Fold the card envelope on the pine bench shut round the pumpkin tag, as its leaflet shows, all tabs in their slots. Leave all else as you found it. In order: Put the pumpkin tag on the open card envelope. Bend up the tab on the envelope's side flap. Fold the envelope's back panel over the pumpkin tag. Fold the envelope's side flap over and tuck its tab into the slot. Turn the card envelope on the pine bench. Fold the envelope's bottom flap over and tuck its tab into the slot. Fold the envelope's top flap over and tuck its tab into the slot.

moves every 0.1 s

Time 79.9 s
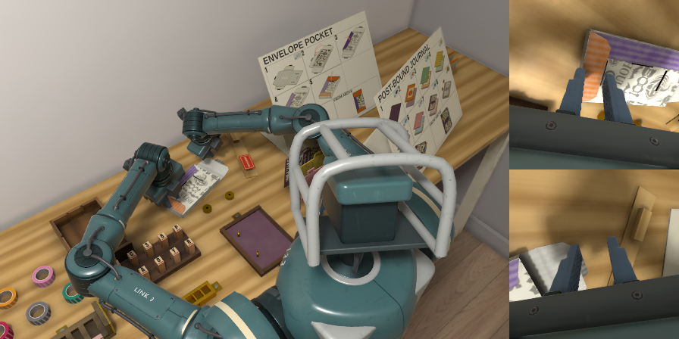C546 R469746505517585550553450568032e531683458 L443744453505597522555479581023e423690368

R499507505504500498500 L500503500
R500507502502500499500 L500506500
R499506500 L500509500
R500504500 L500507500
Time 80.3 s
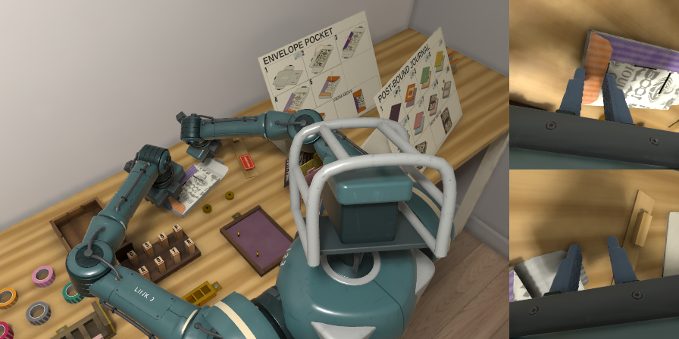C546 R469749507519583553553446566032e529686457 L443746453504597522555479581023e423691368

L500506500
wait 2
R499502500
R498502499
R497502497
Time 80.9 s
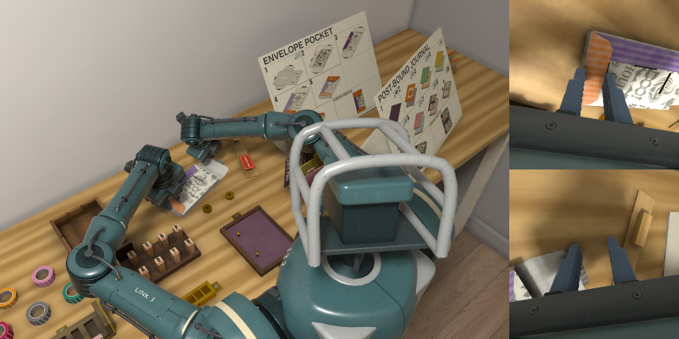C546 R469749506519583553553446566032e529686457 L443746453504597522555479581023e423691368

R497502496
R497500496
R498499498
R499497499
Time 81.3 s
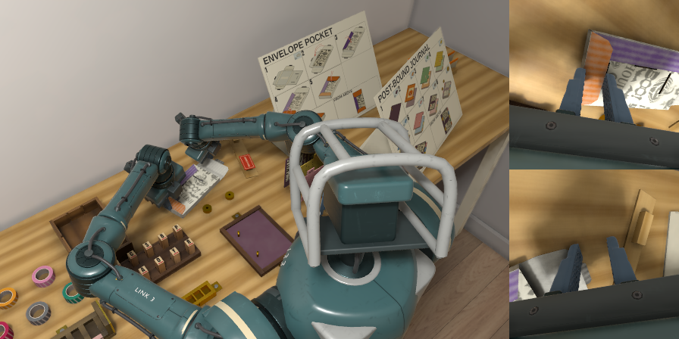C546 R469749506519583553553446566032e528686456 L443746453504597522555479581023e423691368

R499497499
R500499501
R502502503498500501500
R503504505493499504500
